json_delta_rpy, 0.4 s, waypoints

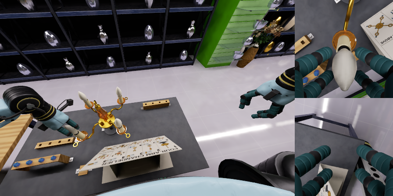R 275 -469 400, 0 0 -100, -96 -27 0, 33, tips 18 -25 131, 19 24 131, -19 24 131, -19 -24 131. L 375 310 288, 1 -1 -100, -58 -81 0, 29, tips 19 22 131, 19 -23 131, -19 -22 131, -19 22 131. Base. Head -10 50. Camera 128 -14 738, 63 -11 -77, -17 -98 0

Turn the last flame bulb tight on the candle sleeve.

{"right": {"position": {"x": -0.1, "y": 0.8, "z": 0.3}, "grip": 0.30, "thumb": {"thumb_x": -0.3, "thumb_y": -0.1, "thumb_z": 0.1}, "index": {"index_x": 0.0, "index_y": 1.0, "index_z": -0.1}, "middle": {"middle_x": 0.0, "middle_y": 0.1, "middle_z": 0.0}, "ring": {"ring_x": 0.0, "ring_y": 0.9, "ring_z": 0.3}}, "left": {"position": {"x": 0.4, "y": 1.1, "z": -0.3}, "rotation": {"roll": -0.3, "pitch": 1.1, "yaw": 56.3}, "grip": 0.25, "thumb": {"thumb_x": -0.1, "thumb_y": 0.4, "thumb_z": 0.0}, "index": {"index_x": 0.0, "index_y": 0.3, "index_z": -0.1}, "middle": {"middle_x": 0.0, "middle_y": -0.6, "middle_z": 0.3}, "ring": {"ring_x": 0.0, "ring_y": 0.8, "ring_z": 0.3}}, "base": {"forward": 0.0, "left": -0.4, "turn_left": 0.0}}
